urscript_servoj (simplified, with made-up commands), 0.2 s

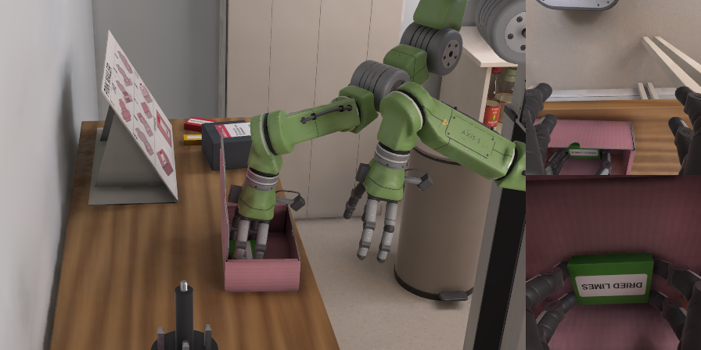R joints -40 10 51 33 25 -103 -18, 512 121 22, 18 0 -98, 1 100 0, 76, tips 18 -48 147, 18 44 146, -18 45 147, -18 -47 147. L joints -4 -54 46 126 49 -134 -36, 295 187 97, 21 0 -98, -1 100 0, 125, tips 19 70 147, 18 -70 147, -18 -71 147, -18 70 147. Torso joints 696. Base. Camera 612 1482 866, -9 -89 -45, -100 8 3
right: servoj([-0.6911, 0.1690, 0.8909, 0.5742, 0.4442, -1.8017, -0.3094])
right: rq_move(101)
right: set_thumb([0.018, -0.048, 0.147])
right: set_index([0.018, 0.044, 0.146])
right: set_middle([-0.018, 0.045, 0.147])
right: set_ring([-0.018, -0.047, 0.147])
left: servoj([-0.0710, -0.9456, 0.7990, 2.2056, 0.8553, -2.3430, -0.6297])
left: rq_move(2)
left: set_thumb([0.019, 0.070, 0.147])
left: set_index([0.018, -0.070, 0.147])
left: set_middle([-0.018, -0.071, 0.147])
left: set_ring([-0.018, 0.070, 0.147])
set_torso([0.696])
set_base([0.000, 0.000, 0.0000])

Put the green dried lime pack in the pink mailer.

right: servoj([-0.6923, 0.1704, 0.8892, 0.5732, 0.4414, -1.8013, -0.3086])
right: rq_move(97)
right: set_thumb([0.018, -0.050, 0.147])
right: set_index([0.018, 0.045, 0.146])
right: set_ring([-0.018, -0.048, 0.147])
left: rq_move(43)
left: set_thumb([0.019, 0.060, 0.147])
left: set_index([0.018, -0.059, 0.147])
left: set_middle([-0.018, -0.060, 0.147])
left: set_ring([-0.018, 0.060, 0.147])
set_base([0.000, 0.000, -0.0002])
